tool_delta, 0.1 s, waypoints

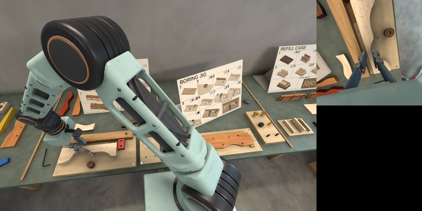R -366 607 244, 3 100 3, 9 3 -100, 21. Base. Camera 680, 0 78 62, 100 0 0

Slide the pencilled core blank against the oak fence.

R501497495500500500540 B500501500
